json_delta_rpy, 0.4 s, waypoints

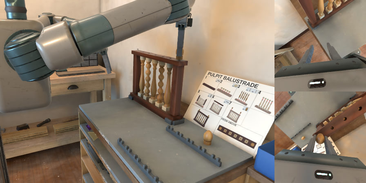R 716 -88 374, 1 0 -100, 70 71 1, 36. L 540 359 217, 24 -12 -96, -42 -91 1, 60. Base. Camera 32 -869 497, 48 82 -30, 87 -50 3

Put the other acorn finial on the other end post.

{"right": {"position": {"x": 0.0, "y": 0.0, "z": -1.0}, "grip": 0.19}, "left": {"position": {"x": 12.9, "y": -137.5, "z": -15.6}, "rotation": {"roll": -3.4, "pitch": -5.5, "yaw": -3.5}, "grip": 0.44}, "base": {"forward": -0.1, "left": 0.1, "turn_left": 0.0}}
